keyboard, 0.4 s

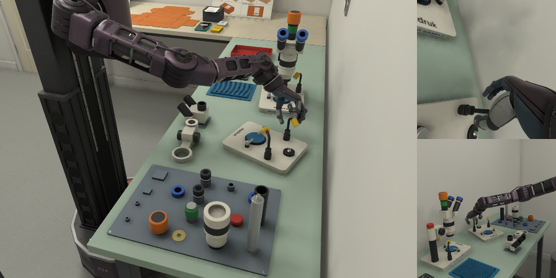R 259 566 885, 5 89 -46, 100 -1 8, 40, tips 13 16 104, 20 67 105, 5 69 105, -8 34 55, -18 33 49. Base. Camera 651, 0 59 81, 100 0 0

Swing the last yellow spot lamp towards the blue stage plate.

> d3 r10 s15 i16 e3 j1 z8 thumb 0 -9 0 index 0 4 0 middle 0 1 0 ring 0 0 1 little 0 0 1
